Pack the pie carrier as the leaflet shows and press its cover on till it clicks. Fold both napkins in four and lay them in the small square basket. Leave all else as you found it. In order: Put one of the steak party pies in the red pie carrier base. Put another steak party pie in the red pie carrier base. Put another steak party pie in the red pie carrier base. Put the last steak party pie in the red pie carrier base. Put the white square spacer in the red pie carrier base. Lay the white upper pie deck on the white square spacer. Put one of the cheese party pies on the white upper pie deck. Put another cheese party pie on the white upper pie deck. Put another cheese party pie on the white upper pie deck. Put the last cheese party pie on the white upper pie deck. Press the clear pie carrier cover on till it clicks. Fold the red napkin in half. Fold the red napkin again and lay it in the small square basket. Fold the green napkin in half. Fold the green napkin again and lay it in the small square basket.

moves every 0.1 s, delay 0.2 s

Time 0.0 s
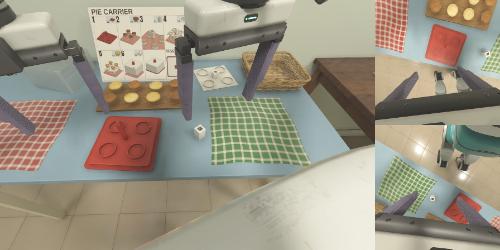C551 R515557309500600500408500461128e589503314 L440562304500600500592500539128e389510251 E477551

hold
B500500503
B501500509
B501500518
B502500528
R499500500 B502500537
L499500499 B503500545
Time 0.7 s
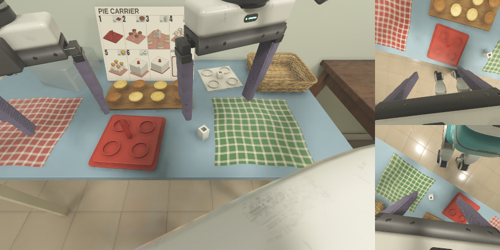C551 R515557309500600500408500461128e590503313 L440562304500600500592500539128e389510252 E477551

B503500553
B504500560
B504500565
R499500500 L499500500 B505501570
B505501575
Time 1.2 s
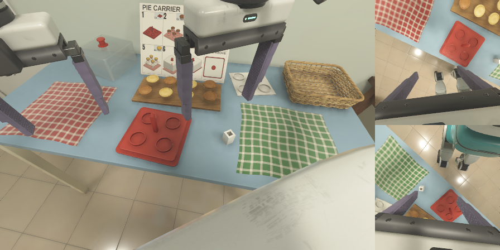C551 R515557309500600500408500461128e591503312 L440562304500600500592500539128e389510253 E477551

B505500578
B505500580
B505500580
B505501580
B505501579
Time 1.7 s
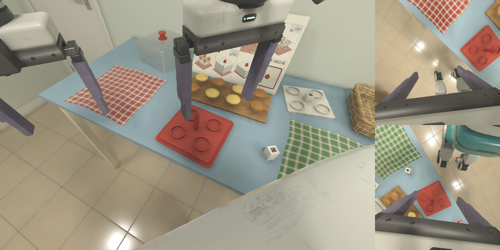C551 R515557309500600500408500461128e592503311 L439562304500600500592500539128e389510254 E477551

B505500577
B505500574
B505500569
B504500563
B504500557
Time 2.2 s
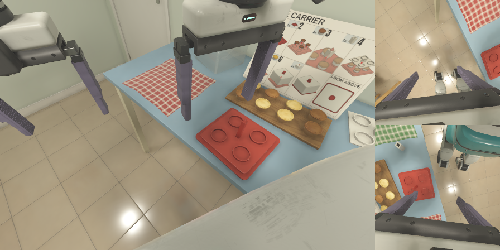C551 R515557309500600500408500461128e591503311 L439562304500600500592500539128e389510253 E477551

L501500500 B503500551
R501500500 B503500543
B502500534
B502500525
L501500500 B501500516
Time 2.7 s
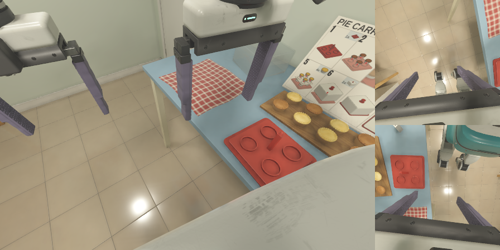C551 R515557309500600500408500461128e590503313 L440562304500600500592500539128e389510252 E477551

R501500500 L501500501 B501500507
B508500501
B523500499
B539500500
B548500501
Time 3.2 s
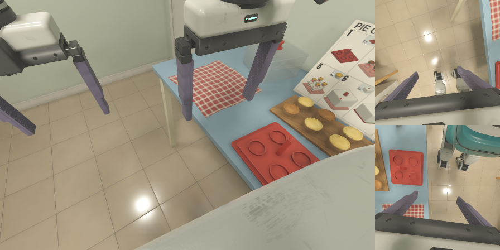C551 R515557309500600500408500461128e589503314 L440562304500600501592500539128e389510250 E477551

B548500501
B540500500
L501499498 B526500500
B509500499
B500500495
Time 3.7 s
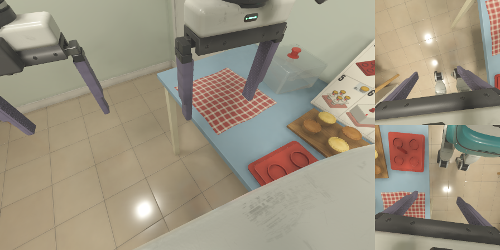C551 R515557309500600500408500461128e590503312 L440563304500600500592500539128e389510249 E477552

B499500489
B502500481
B505500473
L501500501 B506500466
B507500460
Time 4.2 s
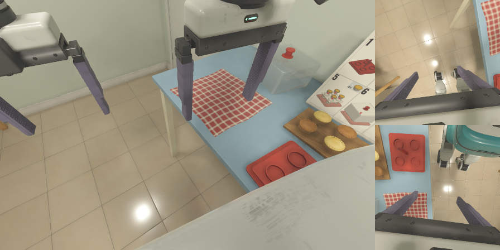C551 R515557309500600500408500461128e588503314 L440562304500600500592500539128e388510249 E477551

R501500500 B508500454
B509500448
B510500442
B510499436
B511499432
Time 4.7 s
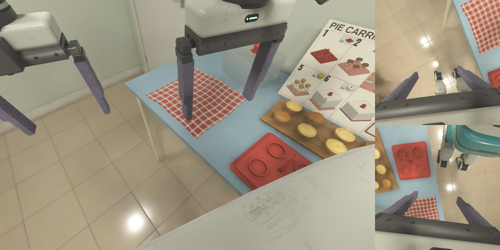C551 R515557309500600500408500461128e587503315 L440562304500600500592500539128e388510248 E477551

R501500500 B511499428
B512499425
B513499422
L501500501 B513499419
B513499418
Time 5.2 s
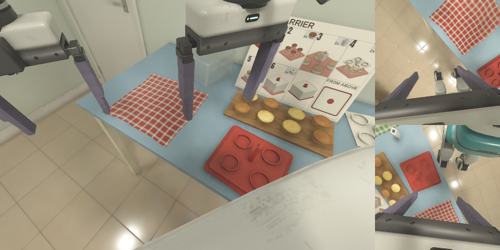C551 R516557309500600500408500461128e587503316 L440562304500600500592500539128e388510247 E477551

B513499417
B513499417
B513499417
B513499418
B513499420
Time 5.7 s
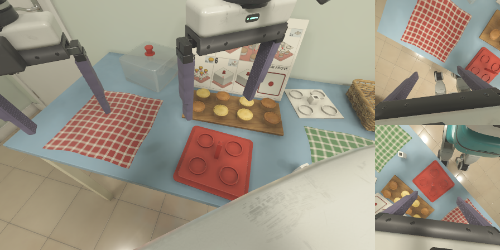C551 R515557309500600500408500461128e587503316 L440562304500600500592500539128e388510247 E477551

B513499422
B512499425
B511500429
B511500433
B510499438
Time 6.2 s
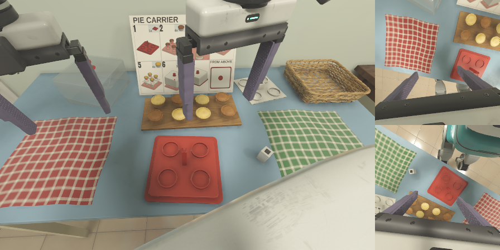C551 R515557309500600500408500461128e587503315 L440562304500600500592500539128e388510247 E477551

L499500500 B509499443
B508500449
B507500455
L499500499 B506500461
B505500468
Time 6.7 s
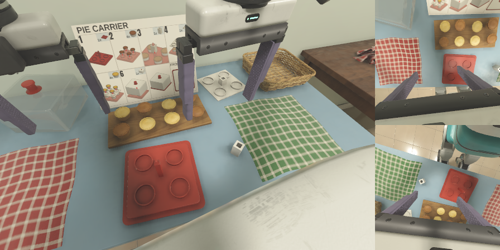C551 R515557309500600500408500461128e588503315 L440562304500600500592500539128e388510249 E477551

R499500500 B504500475
B503500482
L499500499 B502500489
hold
hold
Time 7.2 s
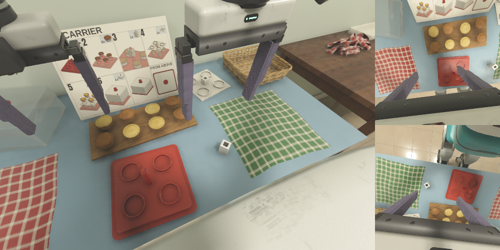C551 R515557309500600500408500461128e589503314 L440562304500600500592500539128e389510250 E477551

hold
E512500
E537501
E566502
E582502
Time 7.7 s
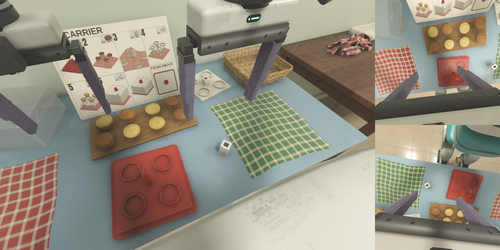C551 R517557308500600500407500464128e591503312 L442562305500600500593500536128e389510253 E478551

E577502
E551501
hold
hold
hold
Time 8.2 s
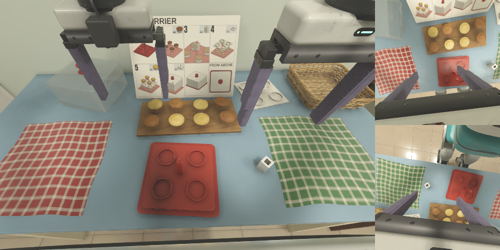C552 R543557297500600500400500498128e613503275 L471562321500600500600500502128e404510291 E499552

hold
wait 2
L500507506500500500492
L500516512500500500479
L499524518
L498529523500500500468
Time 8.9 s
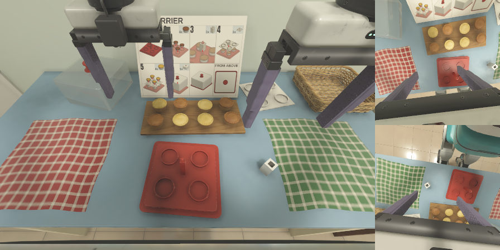C552 R544557297500600500400500500128e614503273 L472563322500600500600500500128e405510293 E500552

L498535527
L499539530500501500484
L498541529
L498540525501500500500
L499537517
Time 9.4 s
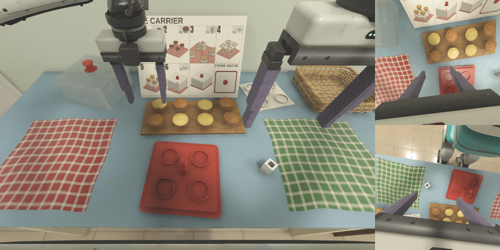C552 R544557297500600500400500500128e614503272 L472580335500600499600500499074e408520297 E500552

L500533509
L500526503
L500518500
L500508500
hold
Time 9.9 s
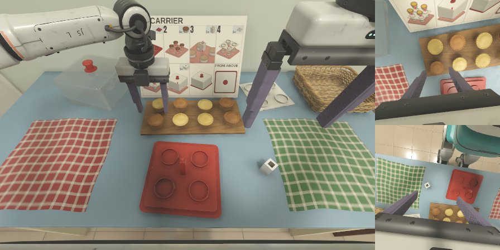C552 R544557297500600500400500500128e614503272 L471599343500600499600500499074e411529299 E500552

L500500500
hold
L500501500
L500508500e500501500
L500515500e500503500
L500520500
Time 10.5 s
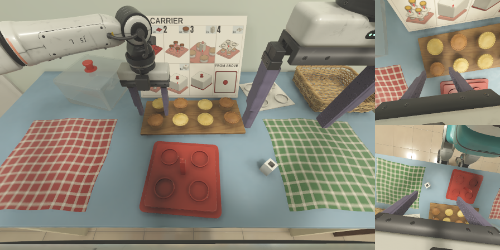C552 R544557297500600500400500500128e614503272 L471602343500600500600500499074e410530299 E500552

L500521500
L499518500
L500514500
L500507500
hold
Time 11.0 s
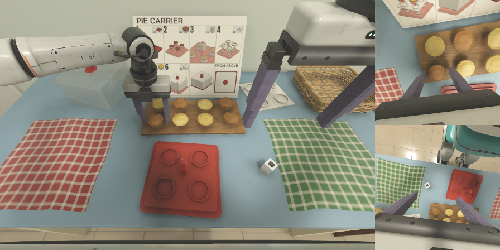C552 R544557297500600500400500500128e614503272 L471612343500600500600500499074e411534300 E500552

hold
hold
L500500500500500500497
L500500500500500500496
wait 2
L500500500500500500497
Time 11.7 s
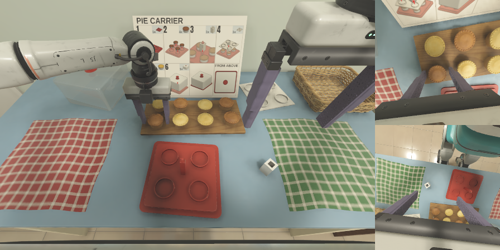C552 R544557297500600500400500500128e614503272 L471613343500600500600500499070e411535300 E500552

hold
L500500500500500500497
hold
L500500500500500500497
hold
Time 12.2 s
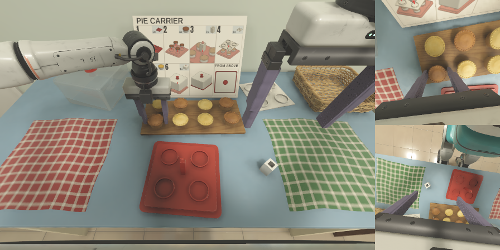C552 R544557297500600500400500500128e614503272 L471613343500600500600500499064e411535300 E500552

L500500500500500500497
hold
L500500500500500500497
hold
hold
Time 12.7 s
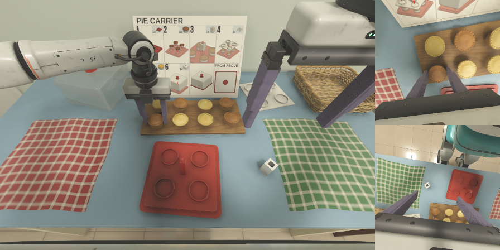C552 R544557297500600500400500500128e614503272 L471613343500600500600500499057e411535300 E500552

L500500500500500500497
hold
hold
L500500500500500500497
hold
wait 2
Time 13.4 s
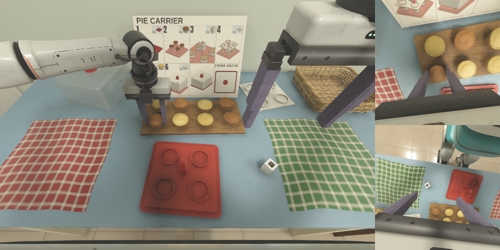C552 R544557297500600500400500500128e614503272 L471613343500600500600500499052e411535300 E500552

L500491500500500500497
L500481500500500500496
L501473499500500500508
L501470496
L501473487500501500508
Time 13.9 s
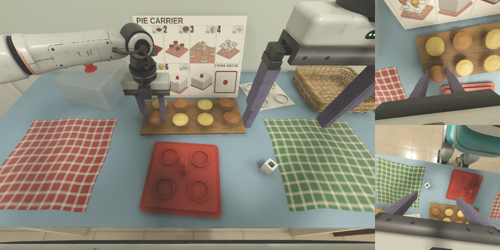C552 R544557297500600500400500500128e614503272 L471608343500600500600500499049e410533299 E500552

L502479477
L502487466500501500500
L503493458499502500500
L504496453499502500500
L504496451499502500500e489493493
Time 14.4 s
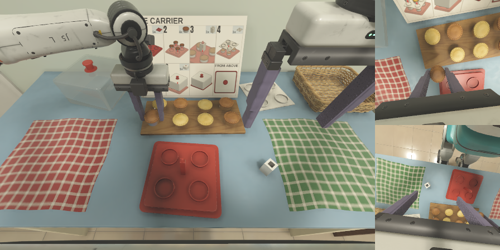C552 R544557297500600500400500500128e614503272 L472597331500600501600500497048e406527297 E500552

L505496451499503500500
L507497451499503500500
L510499452
L514501453499501500500
L517503458
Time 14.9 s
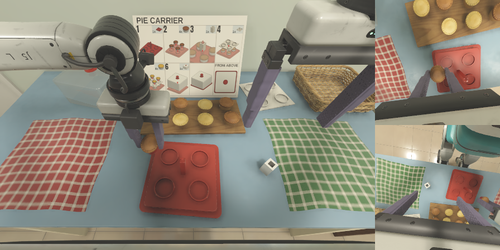C552 R544557297500600500400500500128e614503272 L475594305500600501600500493048e400524294 E500552

L518506465
L515512475e519502509
L510517484e513506507
L505518492e507508504
L501515498
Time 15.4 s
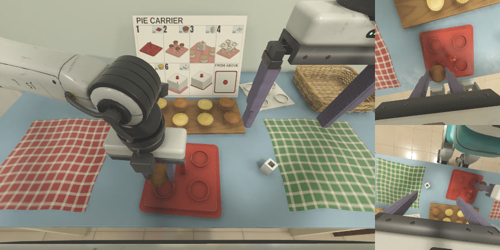C552 R544557297500600500400500500128e614503273 L483599286500600501600501492048e409524298 E500552

L500509500
hold
hold
hold
L500505501
L500511501
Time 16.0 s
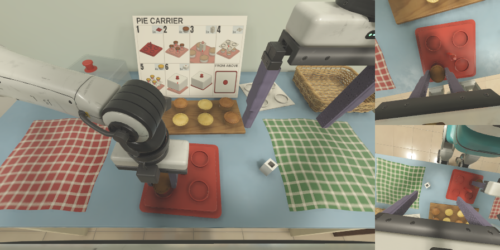C552 R544557297500600500400500500128e614503272 L484604285500600500600500492048e410527299 E500552

L500514500
L500513500
L500512500
L500510500
L500506500
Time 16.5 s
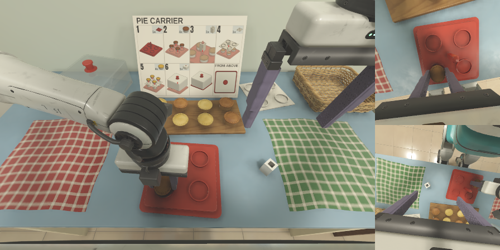C552 R544557297500600500400500500128e614503272 L483609285500600500600500492048e411530300 E500552

hold
hold
L500500500500500500524
hold
hold
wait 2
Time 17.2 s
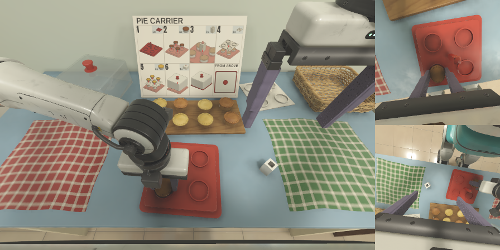C552 R544557297500600500400500500128e614503272 L484612285500600500600500492048e411532300 E500552

hold
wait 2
L500491500
L500481500
L500472500
L500466501
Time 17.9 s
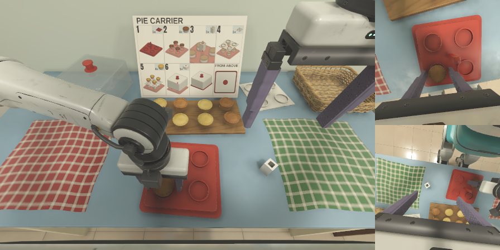C552 R544557297500600500400500500128e614503272 L484611285500600500600500492072e411531300 E500552

L500461505
L499460512
L498471527
L497484541e495492496
L498493547
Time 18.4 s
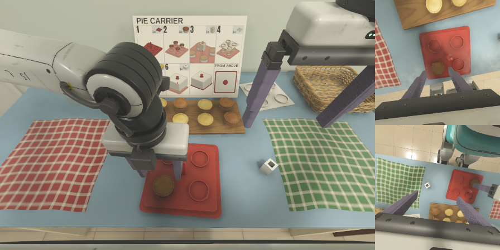C552 R544557297500600500400500500128e614503273 L483592288500600501600500492072e409521298 E500552

L500498548
L504502548500498500500
L506505548501495500500
L508508548501494500500
L509509547501495500500
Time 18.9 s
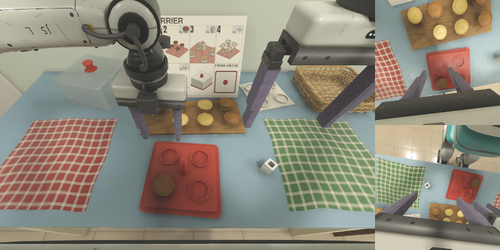C552 R544557297500600500400500500128e614503273 L483587312500600499600500493072e410521298 E500552

L509509547501495500500
L510509547501495500500
L510509548502495500500
L510510547502495500500
L509509544501495500500
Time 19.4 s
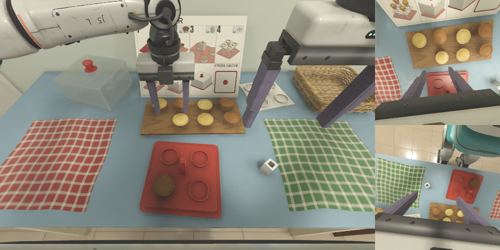C552 R544557297500600500400500500128e614503273 L488591338500600498600500503072e422525302 E500552

L508509539501496500497
L507512532502496500496
L506516525502497500500
L504521517
L502525510
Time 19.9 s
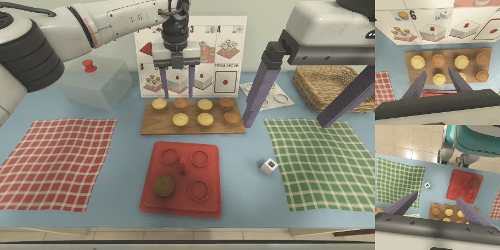C552 R544557297500600500400500500128e614503272 L492596359500600499599500512068e441529305 E500552

L501526505
L501525502
L501522500501500500503
L500516500
L500508500
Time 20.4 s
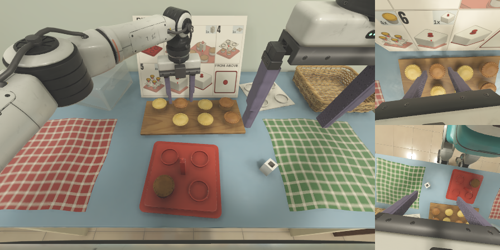C552 R544557297500600500400500500128e614503272 L493609364500600499599500513068e449536304 E500552

hold
L500500500
hold
hold
hold
L500500500500500500497
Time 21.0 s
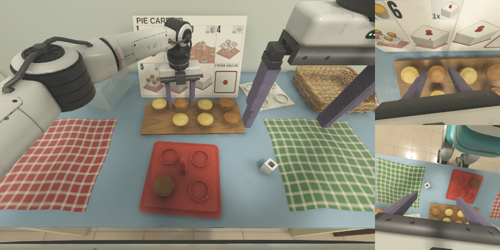C552 R544557297500600500400500500128e614503272 L493613364500600500599500513071e448539304 E500552

L500500500500500500496
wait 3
L500500500500500500497
hold
L500500500500500500497
hold
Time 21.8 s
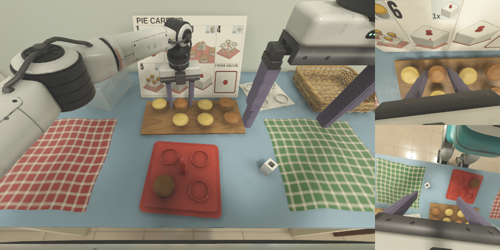C552 R544557297500600500400500500128e614503272 L493613364500600500599500513064e448539304 E500552

L500500500500500500497
hold
L500500500500500500497
hold
hold
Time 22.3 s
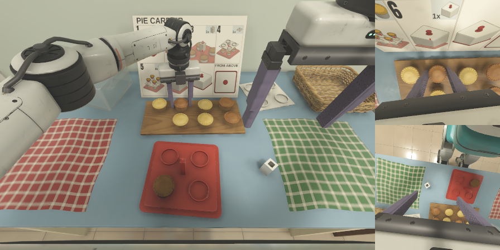C552 R544557297500600500400500500128e614503272 L493613364500600500599500513058e448539304 E500552

hold
hold
L500491500500500500497
L500481500500500500496
L500472500
L500470497
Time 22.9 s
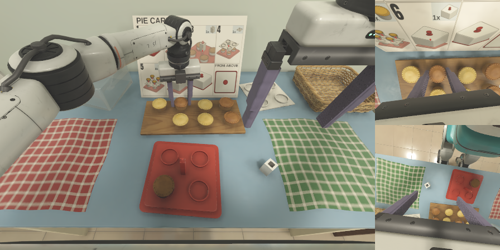C552 R544557296500600500400500500128e614503272 L493610364500600500599500513053e448538304 E500552

L499474488500501500500
L497481477500502500500
L494490465499504500500
L493497457499505500497e459492497
L493500452499505500496e464491496
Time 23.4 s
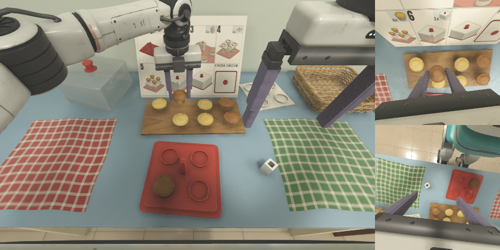C552 R544557297500600500400500500128e614503272 L492598357500600501599500511051e440530305 E500552

L494500450499505500509e467493494
L494501449499505500500e471499494
L493501450499505500497e476499494
L493501451498506500500
L493501453498505501500
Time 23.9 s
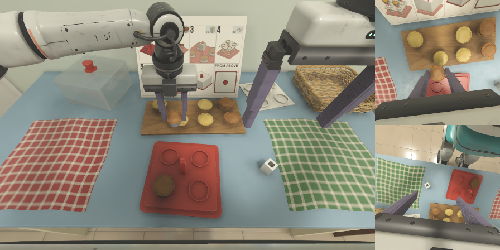C552 R544557297500600500400500500128e614503272 L489598331500600501600500501051e420527302 E500552

L494505459499504501509
L496510467499504500497
L498519480499503500496
L499524492499501500509
L500523498499500500509
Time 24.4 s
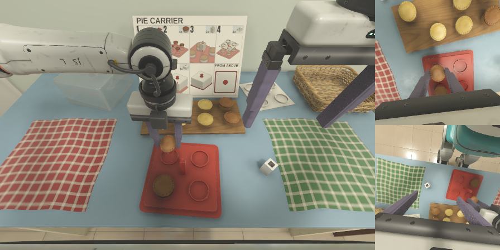C552 R544557297500600500400500500128e614503273 L486601310500600501600500492048e412527300 E500552

L500518500
L500514500500500500497
L498513500500500501497
L501494501500500500500
L501492501
